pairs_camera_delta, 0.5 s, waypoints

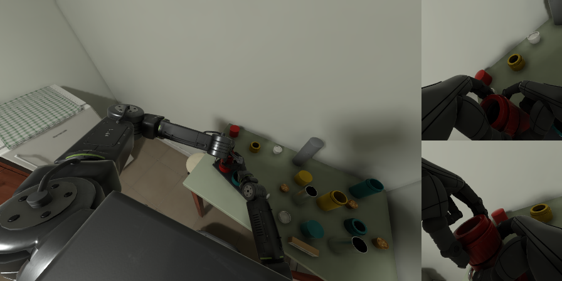R 80 89 680, -77 -20 60, 57 -65 51, 51, tips 13 7 104, 20 70 105, 5 71 105, -9 36 47, -18 35 42. L 80 62 645, 0 62 79, -43 71 -56, 61, tips 12 -2 105, 20 -76 105, 5 -76 105, -8 -34 56, -18 -33 50. Base. Head 23 52. Camera 678, 0 -62 -78

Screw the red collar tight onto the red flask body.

R: position x=+0 y=+0 z=+0 grip=-15 thumb thumb_x=+4 thumb_y=+32 thumb_z=-7 index index_x=-1 index_y=-16 index_z=-2 middle middle_x=-1 middle_y=-15 middle_z=-4 ring ring_x=+0 ring_y=+0 ring_z=+0 little little_x=+0 little_y=+0 little_z=+0 | L: position x=+0 y=-1 z=+0 rotation rx=-0.6 ry=+1.9 rz=+2.4 grip=-21 thumb thumb_x=+1 thumb_y=-14 thumb_z=+0 index index_x=+0 index_y=+9 index_z=+0 middle middle_x=+0 middle_y=+9 middle_z=-1 ring ring_x=+0 ring_y=+0 ring_z=-2 little little_x=+0 little_y=+0 little_z=-2 | base forward=+0 left=+0 turn_left=+0.0
